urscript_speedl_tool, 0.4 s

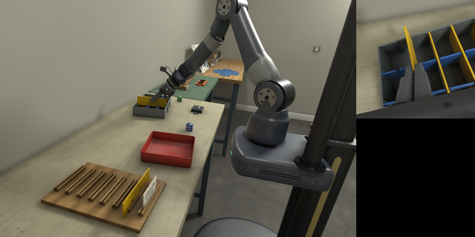R -101 345 1117, -71 70 7, 10 0 100, 2. Base. Camera 421, 3 37 93, 100 -8 0

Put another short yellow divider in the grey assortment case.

speedl(in_tool([-0.017, 0.000, 0.018, 0.00, 0.00, 0.00]), a=5)
rq_move(255)
set_base([0.000, 0.000, 0.000])
